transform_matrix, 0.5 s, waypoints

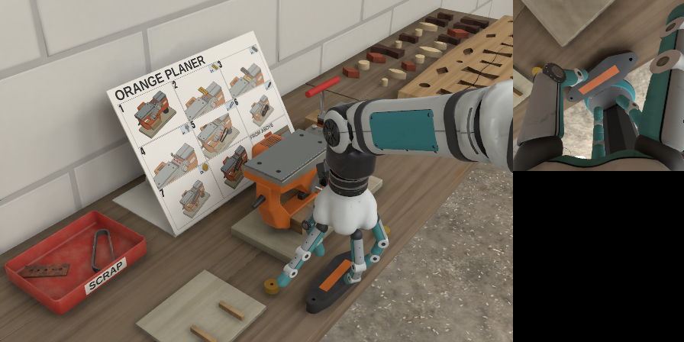R 576 -249 61, 0 0 -100, -100 0 0, 64, tips 0 -40 147, 113 -37 129, 23 33 146, -24 32 146, -113 -37 129. Base. Camera 237 390 698, 53 -65 -54, -78 -63 0
matrix: 0.005 -1.000 0.003 0.576 -1.000 -0.005 -0.004 -0.249 0.004 -0.003 -1.000 0.061; gripper: 0.064; thumb: 0.000 -0.040 0.147; index: 0.113 -0.037 0.129; middle: 0.023 0.033 0.146; ring: -0.024 0.032 0.146; little: -0.113 -0.037 0.129
base: 0.000 0.000 0.000

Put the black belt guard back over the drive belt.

matrix: 0.018 -1.000 0.002 0.576 -1.000 -0.018 -0.004 -0.250 0.004 -0.002 -1.000 0.024; thumb: 0.000 -0.040 0.146; index: 0.112 -0.037 0.129
